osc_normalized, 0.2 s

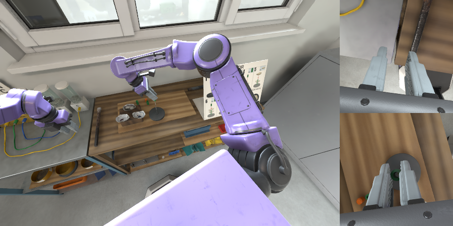R 534 -171 179, -16 -47 -86, -95 32 0, 15. L 564 252 136, 5 0 -100, -22 -98 -1, 29. Camera 114 -36 621, 51 -29 -81, -49 -87 0

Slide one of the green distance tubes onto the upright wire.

[0.001, 0.002, -0.022, 0.002, 0.002, -0.002, 0.78, 0.000, 0.000, 0.000, 0.000, 0.000, 0.000, 0.39]
